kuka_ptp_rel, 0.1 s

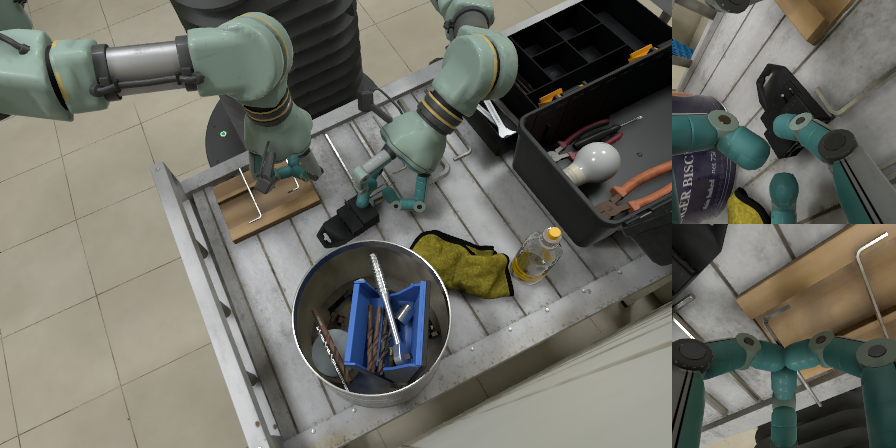R joints 88 28 -102 107 -123 93 23, 459 -103 48, 0 0 -100, -88 -47 0, 0, tips 0 -7 132, 7 4 132, -7 4 132. L joints 40 13 -32 84 -136 92 169, 550 -28 36, 10 -78 -62, -92 16 -35, 10, tips 0 0 146, 16 -10 109, -16 -9 108. Torso joints 207. Base. Camera 858 -147 643, -43 9 -90, 44 89 -12

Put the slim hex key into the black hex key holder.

R: PTP_REL {A1 -0.22, A2 0.28, A3 0.62, A4 -1.04, A5 0.19, A6 0.47, A7 2.00}
L: GRIP(22.8)
